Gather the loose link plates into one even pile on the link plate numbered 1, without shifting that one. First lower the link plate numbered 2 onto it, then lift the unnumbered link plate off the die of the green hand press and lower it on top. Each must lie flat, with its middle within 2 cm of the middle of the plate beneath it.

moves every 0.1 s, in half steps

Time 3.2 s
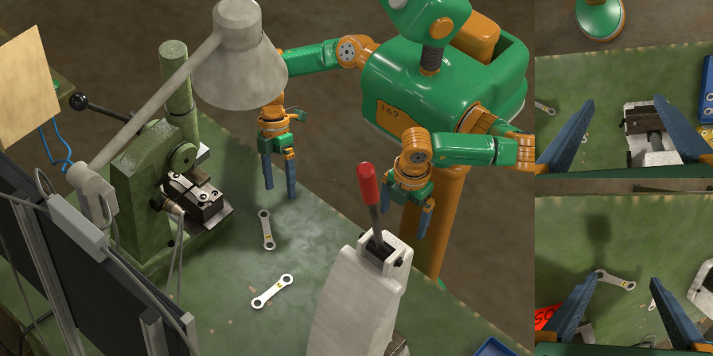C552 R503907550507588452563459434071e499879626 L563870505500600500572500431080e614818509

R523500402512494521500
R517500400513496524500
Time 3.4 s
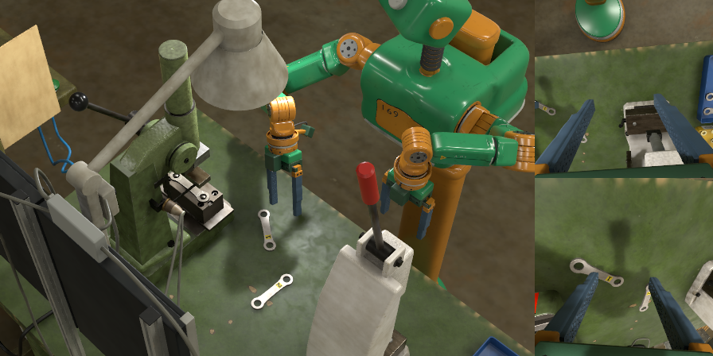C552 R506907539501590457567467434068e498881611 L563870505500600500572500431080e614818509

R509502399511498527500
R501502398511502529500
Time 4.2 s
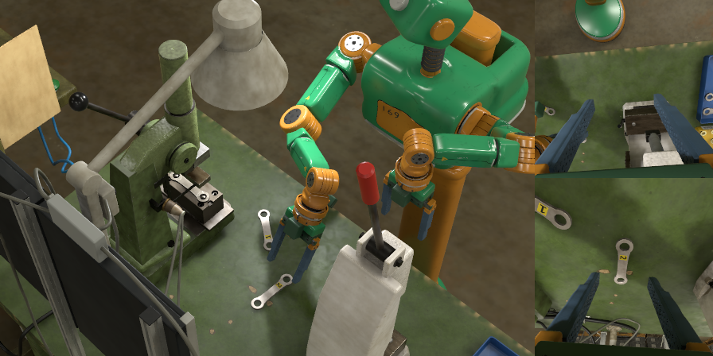C552 R503909502466589468569500427065e514869571 L563870504500600501572500431080e614818509

R493500502
hold
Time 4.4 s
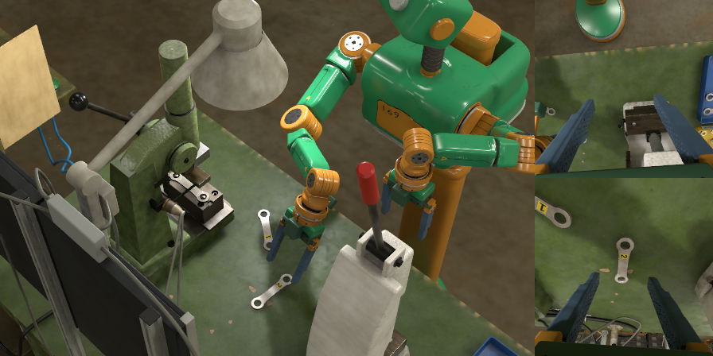C552 R503909502466588468568500427065e515869570 L563870504500600501572500431080e614818509

hold
hold
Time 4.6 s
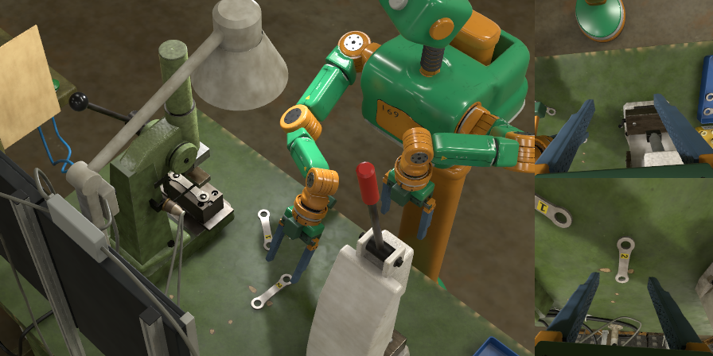C552 R503909502466588468568500427065e515869570 L563870504500600501572500431080e614818509

hold
R499500508 L502500505
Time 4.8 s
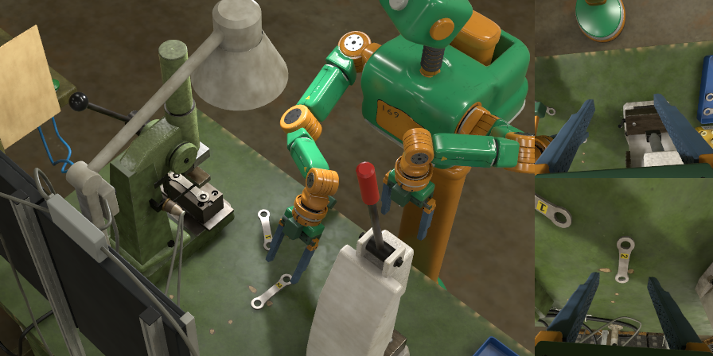C552 R503909502466588468568500427065e515869570 L563870504500600501572500431080e614818509

hold
hold
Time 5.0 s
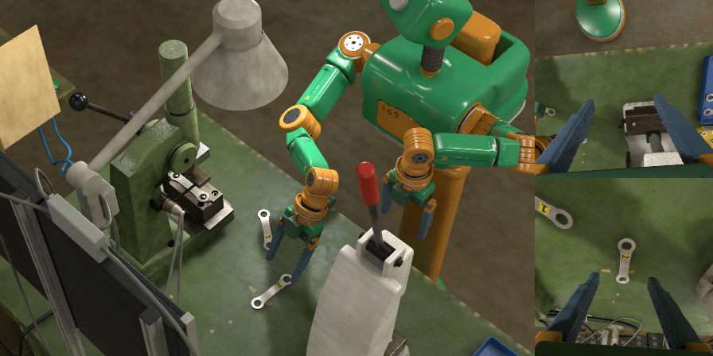C552 R503909503466588468568500427065e514869571 L564870505500600501572500431080e614818509

hold
hold
R490518492500500500487
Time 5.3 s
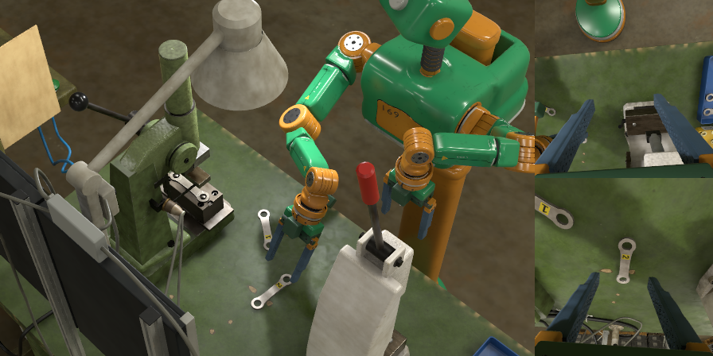C552 R503909503466588468568500427065e514869571 L564870505500600501572500431080e614818509

R479536482500500500472
R475550476
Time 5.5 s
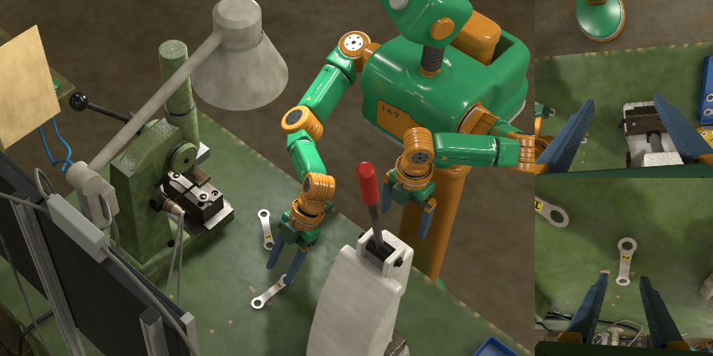C552 R500913501466588469568501427037e516869570 L564870505500600501572500431080e614818509

R477554477
R484544486
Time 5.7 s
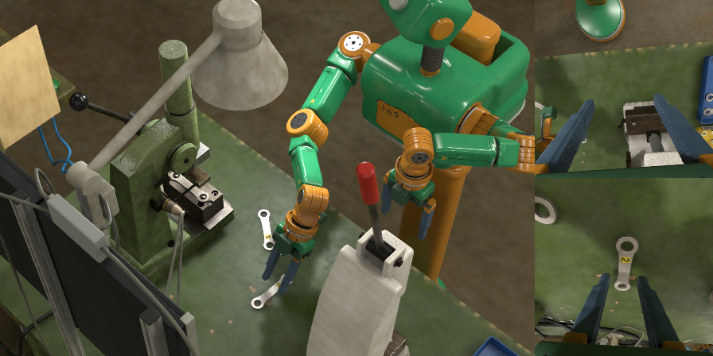C552 R498919498466589469568501427037e519869568 L563870505500600501572500431080e614818509

R492530497
R499516504
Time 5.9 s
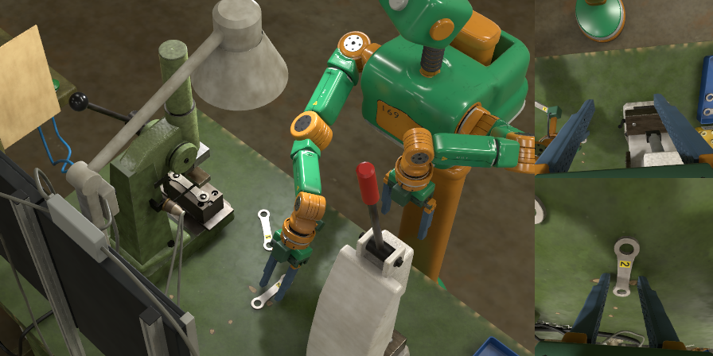C552 R497923497466589469568501427037e520870567 L564870504500600501572500431080e614818509

hold
hold
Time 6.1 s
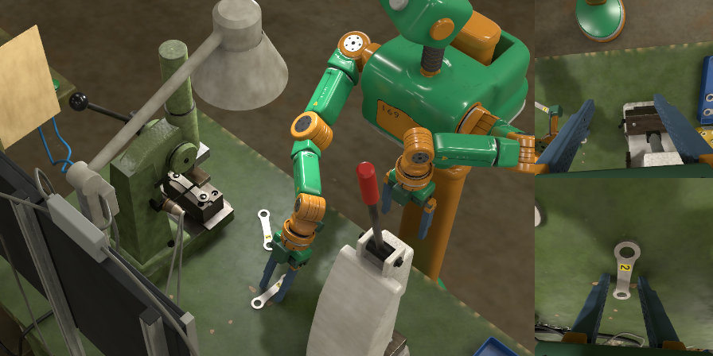C552 R497924497466588468568501427037e520871567 L564870505500600501572500431080e614818509

hold
R501500504498500499463
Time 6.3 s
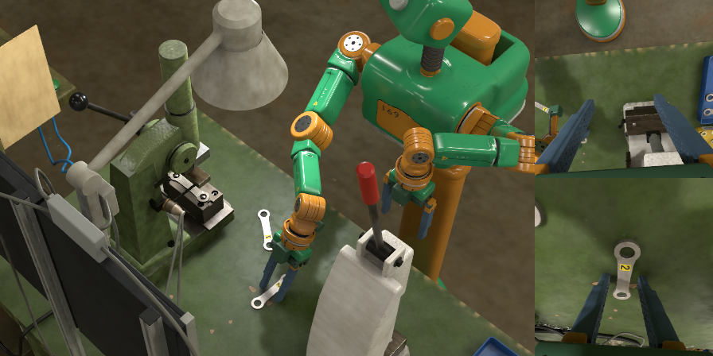C552 R497924497466588468568500427037e520871567 L564870505500600501572500431080e614818509

hold
R501500504500500500500
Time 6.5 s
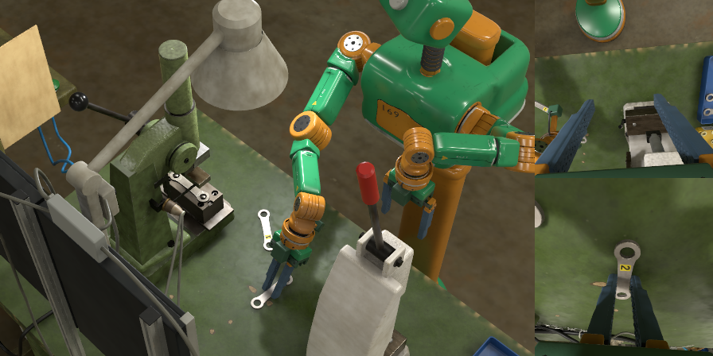C552 R497924497466588468568500427017e520871568 L563870505500600501572500431080e614818509

hold
hold
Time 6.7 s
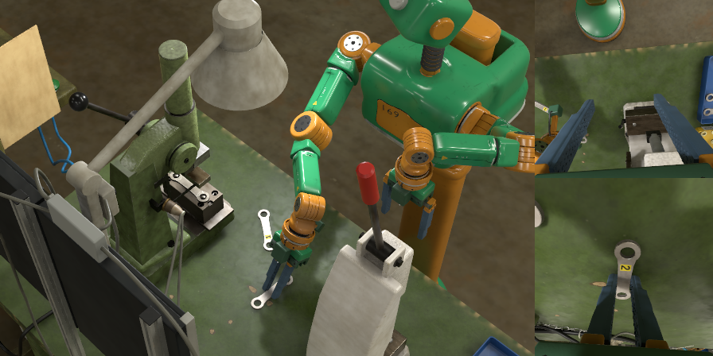C552 R497924497466588468568500427017e520871567 L564870505500600501572500431080e614818509

hold
R501488504
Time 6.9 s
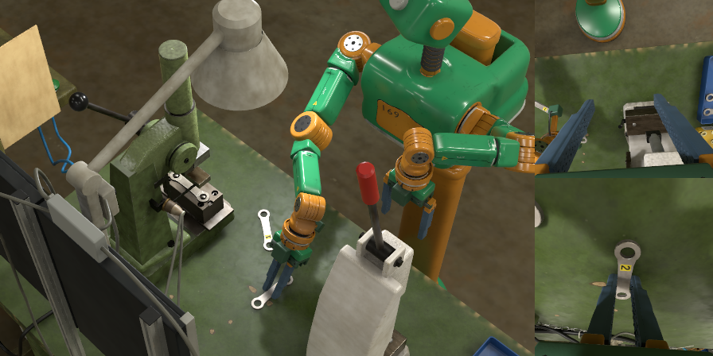C552 R497923497466588468568500427017e520871568 L564870505500600501572500431080e614818509

R501468504
R503450514500494500500
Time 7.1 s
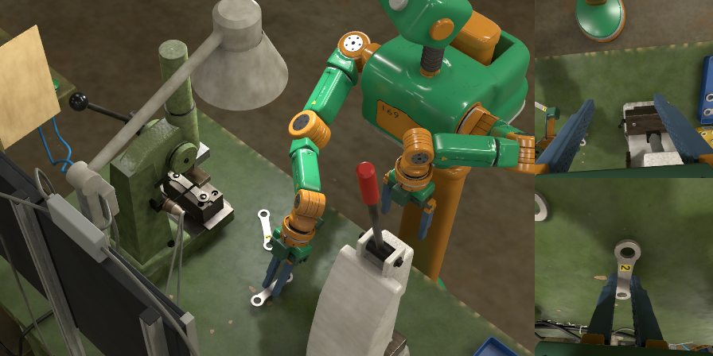C552 R497919497466588468569500427017e519870568 L563871504500600501572500431080e614818509

R507440532500482500500
R509450552500472500500
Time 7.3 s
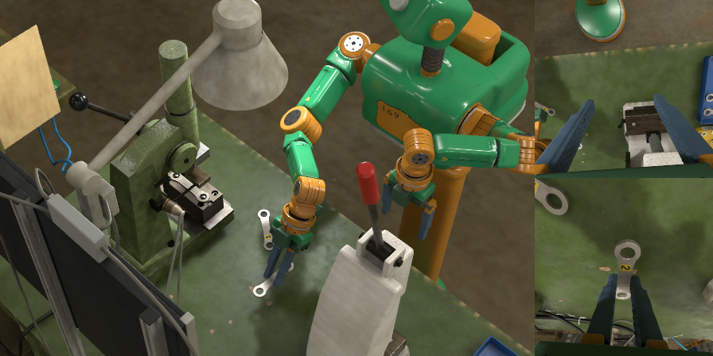C552 R498913501468588465575500433017e515870571 L564870504500600501572500431080e614818509

R510474565500466500500e439516563
R511492570500464500500
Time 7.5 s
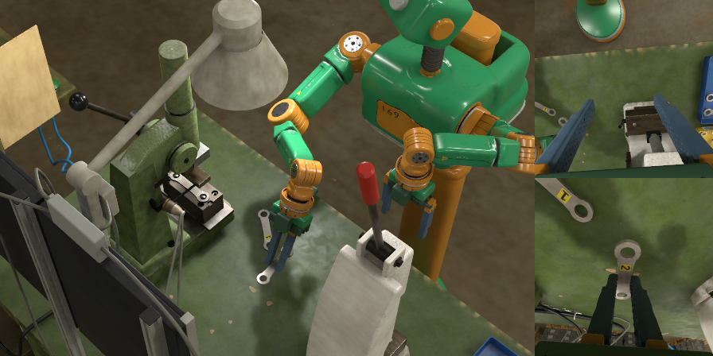C552 R499911507473588460582500443017e508872578 L563870505500600501572500431080e614818509

R514500569503462499500
R514500567503462499500
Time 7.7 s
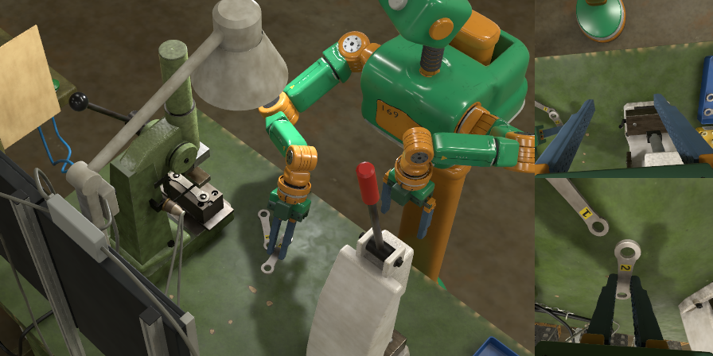C552 R500911514479588457590500455017e503874586 L563870505500600501572500431080e614818509

R514500567503462499500
R514500569502462501500
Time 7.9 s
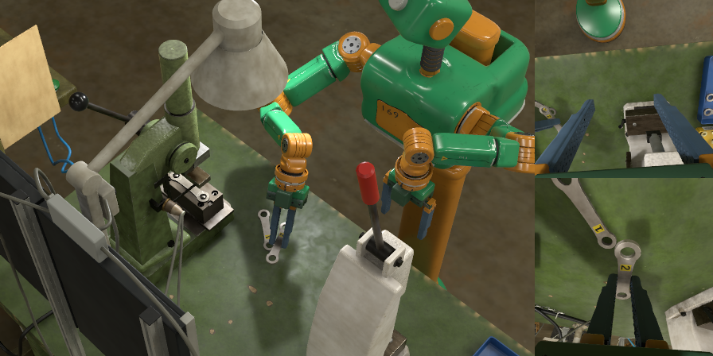C552 R501910521485588455595500468017e499875593 L563870505500600501572500431080e614818509

R514502569502462501500
R514502567503462499500
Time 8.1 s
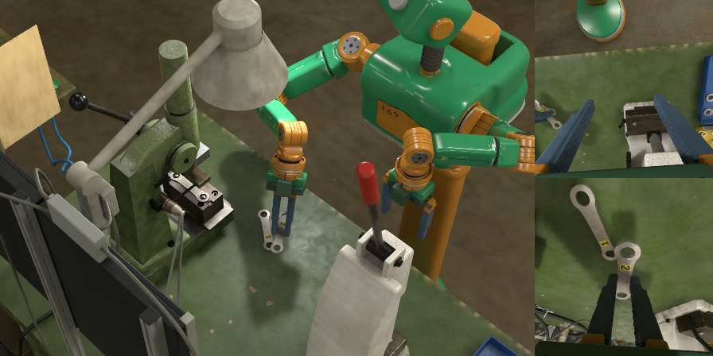C552 R503910528491588453598501482017e497876601 L563870505500600501572500431080e614818509

R516500567503464499500
R515498565501464498500
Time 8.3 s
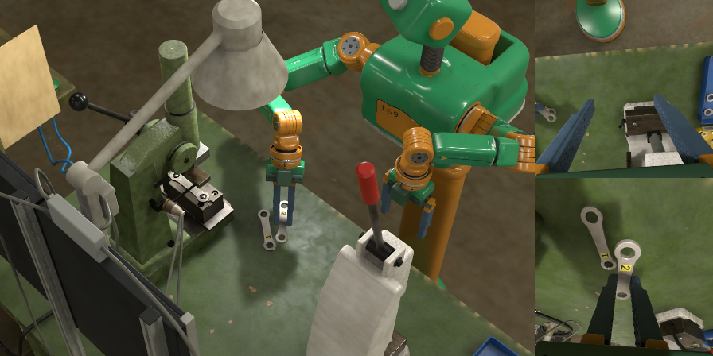C552 R504910535497588453600500495017e496875609 L563870505500600501572500431080e614818509

R514500562501466498500
R513500553500470500500
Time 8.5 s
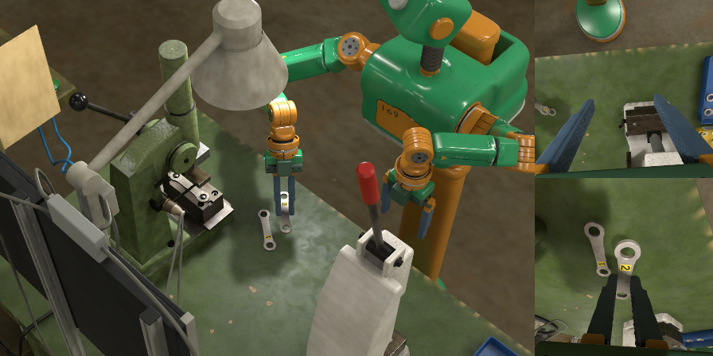C552 R505910542503588452600500507017e495874616 L563870505500600501572500431080e614818509

R509500539502478501500
R506500524502486501500
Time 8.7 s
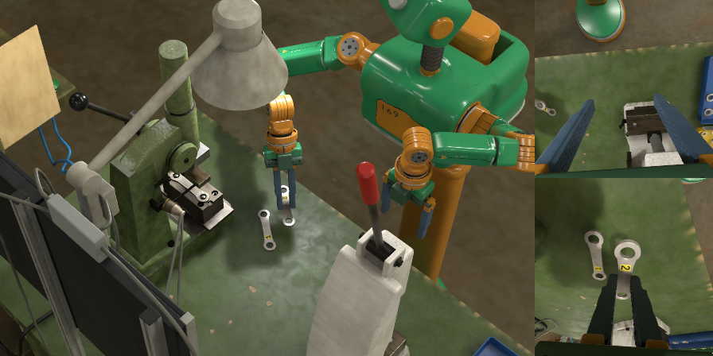C552 R506910545506588453599500514017e495873621 L563870505500600501572500431080e614818509

R505500510
hold
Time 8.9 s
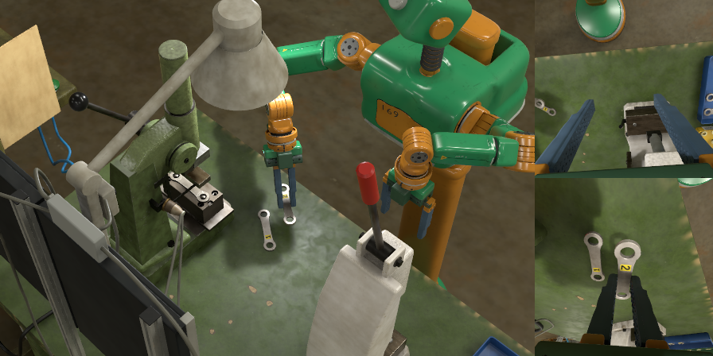C552 R506910546507588454599501515017e495873622 L563870505500600501572500431080e614818509

hold
hold
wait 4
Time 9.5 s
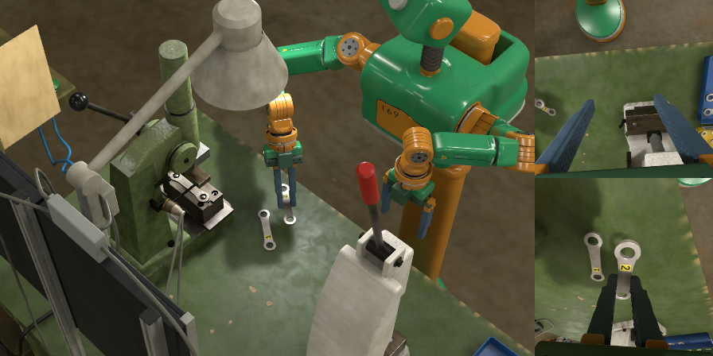C552 R506910546507588454599501515017e495873622 L563870505500600501572500431080e614818509

R489508490
R474518478
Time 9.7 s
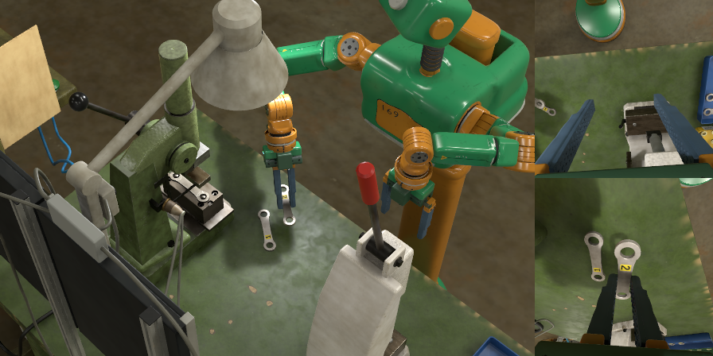C552 R505911545507588454599500515017e495873621 L563870505500600501572500431080e614818509

R460524469
R453528466
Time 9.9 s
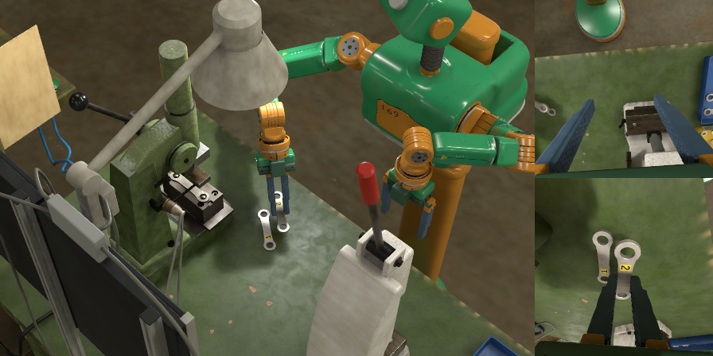C552 R501914541507588454599500516017e495874618 L563870505500600501572500431080e614818509

R461532471
R476534483497502501500
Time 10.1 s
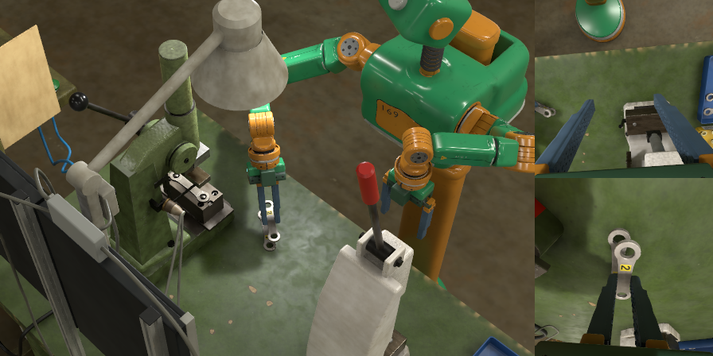C552 R497917538508589454599500516017e496876615 L563870505500600501572500431080e614818509

R489526494
R498518499
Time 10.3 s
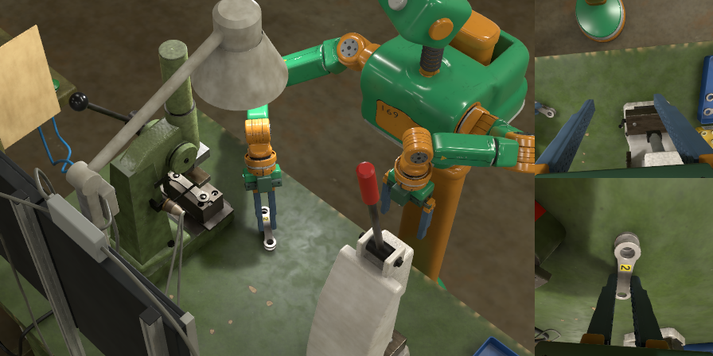C552 R495921537507588453599500515017e496877615 L563870505500600501572500431080e614818509

hold
hold
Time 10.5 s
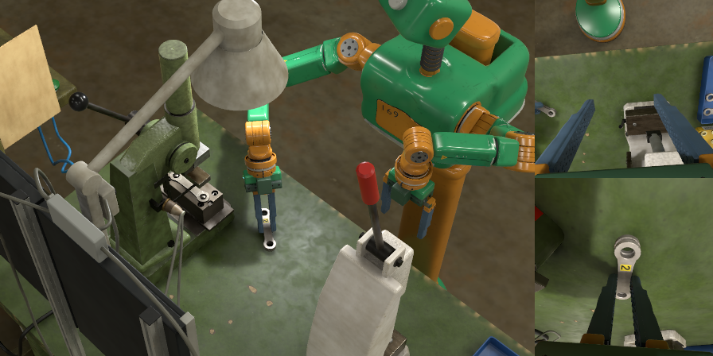C552 R495922537507588453599500515017e496877615 L563870505500600501572500431080e614818509

R502500501
hold
hold
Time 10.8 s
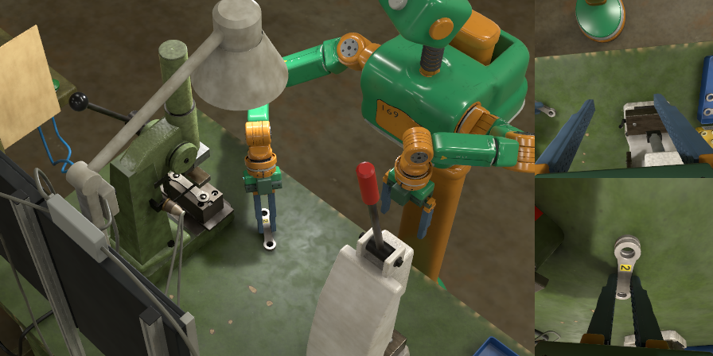C552 R495922537507588453599500515017e496877615 L563870505500600501572500431080e614818509

hold
R501498503500500500525
hold
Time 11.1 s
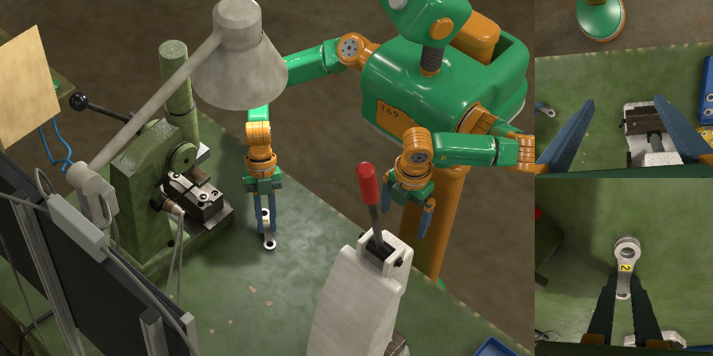C552 R495922537507588453599500515017e496877615 L563870505500600501572500431080e614818509

hold
hold
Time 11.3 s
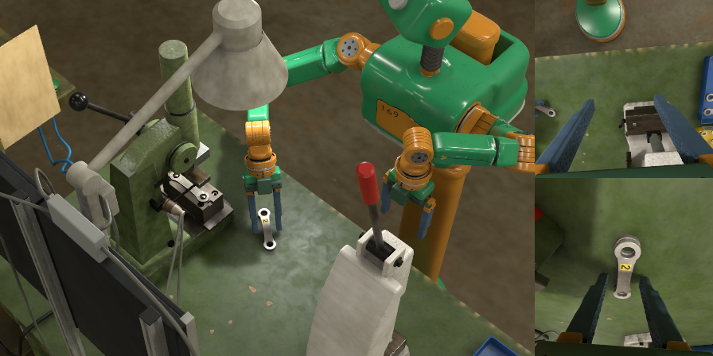C552 R495922537507588453599500515042e496877615 L563870505500600501572500431080e614818509

R502496501
R503472503502498501500
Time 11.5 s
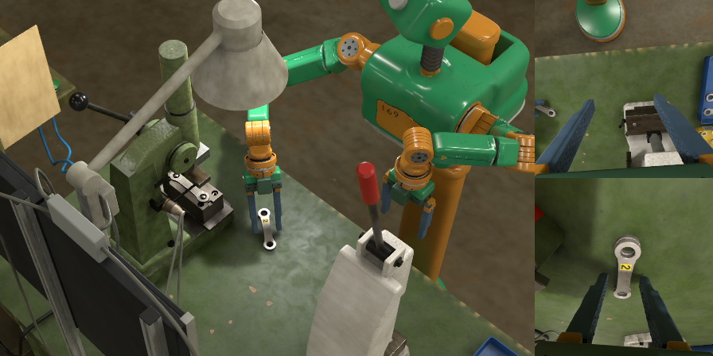C552 R495922537507588453599500515042e496877615 L563870505500600501572500431080e614818509

R504450506506496500500
R505444515516490504500
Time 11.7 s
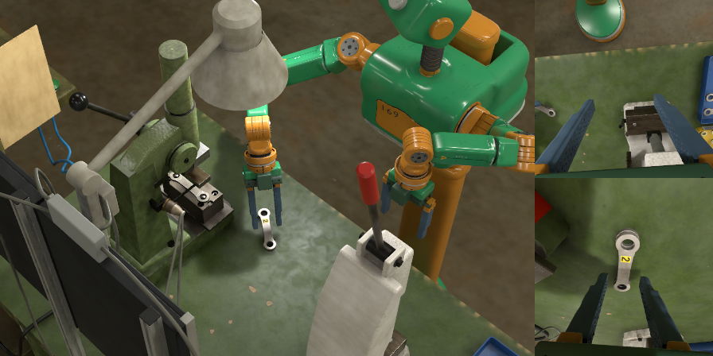C552 R495916538507589455599500516042e495875614 L563870505500600501572500431080e614818509

R509448522526484505500
R509462527531482507500
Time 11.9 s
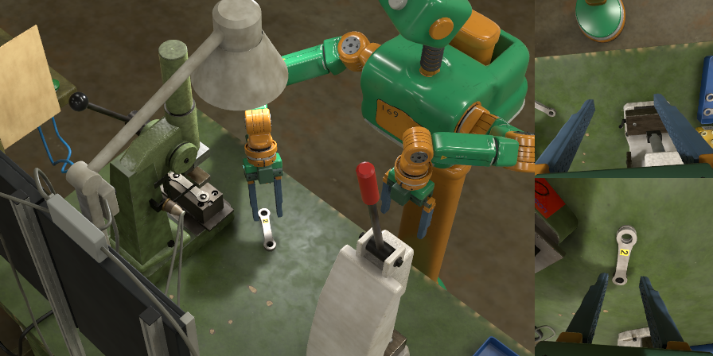C552 R496911540508593464598500521042e494871610 L563870505500600501572500431080e614818509

R511474529533482508500
R510480531533480510500e498466457
